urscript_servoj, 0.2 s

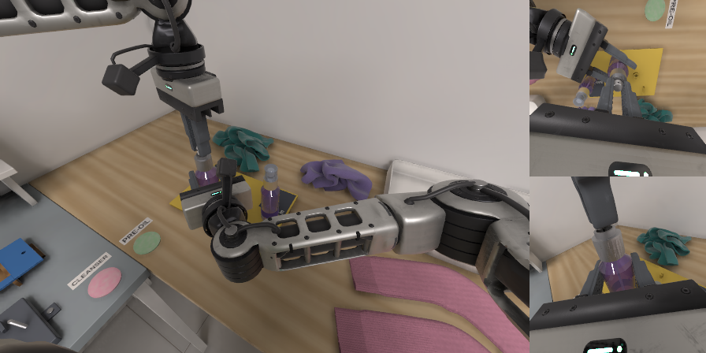R joints 74 -4 -103 105 -12 -71 -85, 402 221 1006, 76 64 -14, 64 -77 -1, 43. L joints 123 51 -105 111 -67 94 28, 391 210 1085, 0 0 -100, 50 87 0, 14. Torso joints 410. Base. Head 15 42. Camera 121 21 1290, 72 19 -67, 25 -97 0
servoj([1.2979, -0.0685, -1.8058, 1.8327, -0.2150, -1.2447, -1.4754]) # right
rq_move(156) # right
servoj([2.1443, 0.8941, -1.8305, 1.9356, -1.1747, 1.6330, 0.4847]) # left
rq_move(222) # left
set_torso([0.410])
set_base([0.000, 0.000, 0.0000])
set_head([0.2557, 0.7336])

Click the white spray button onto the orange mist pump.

servoj([1.2945, -0.0685, -1.8103, 1.8298, -0.2119, -1.2444, -1.4756]) # right
rq_move(179) # right
servoj([2.1453, 0.8937, -1.8293, 1.9338, -1.1731, 1.6352, 0.4839]) # left
rq_move(194) # left
set_head([0.2549, 0.7308])
